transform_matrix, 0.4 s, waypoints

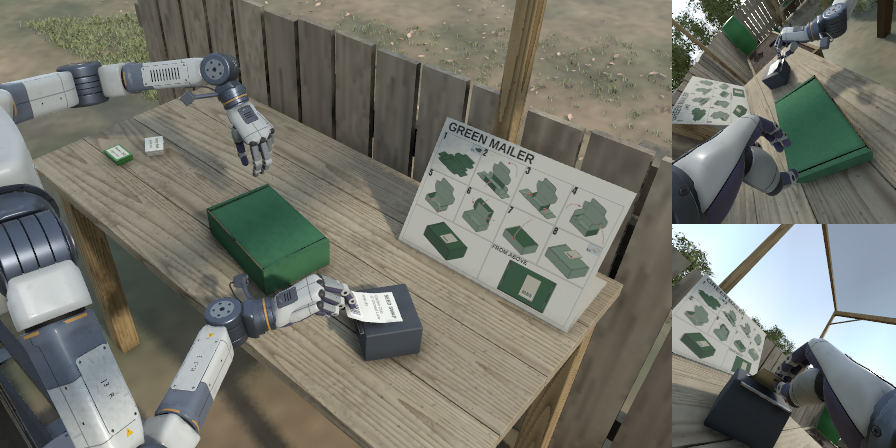R 519 -339 109, 77 -39 -50, 45 -22 87, 0, tips 15 41 124, 24 52 125, 6 52 125, -10 40 61, -21 40 55. L 581 93 156, 0 0 -100, -11 99 0, 34, tips 15 -22 124, 24 -71 125, 6 -71 125, -10 -40 66, -22 -39 60. Base. Camera 28 -958 956, 46 61 -64, 80 -61 -1
right matrix: 0.444 0.450 0.775 0.519 0.896 -0.221 -0.386 -0.339 -0.003 0.865 -0.501 0.109; gripper: 0.000; thumb: 0.015 0.041 0.124; index: 0.024 0.052 0.125; middle: 0.006 0.052 0.125; ring: -0.010 0.040 0.061; little: -0.021 0.040 0.055
left matrix: -0.994 -0.106 -0.004 0.581 -0.106 0.994 0.001 0.093 0.004 0.002 -1.000 0.156; gripper: 0.034; thumb: 0.015 -0.022 0.124; index: 0.024 -0.071 0.125; middle: 0.006 -0.071 0.125; ring: -0.010 -0.040 0.066; little: -0.022 -0.039 0.060
base: 0.000 0.000 0.000

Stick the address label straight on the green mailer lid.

right matrix: 0.444 0.449 0.775 0.523 0.896 -0.220 -0.386 -0.337 -0.003 0.866 -0.500 0.170; thumb: 0.017 0.052 0.120; index: 0.022 0.045 0.122; middle: 0.005 0.045 0.121; ring: -0.010 0.040 0.058; little: -0.021 0.041 0.053
left matrix: -0.994 -0.106 -0.004 0.581 -0.106 0.994 0.002 0.093 0.004 0.002 -1.000 0.156; middle: 0.006 -0.070 0.124; little: -0.022 -0.039 0.059
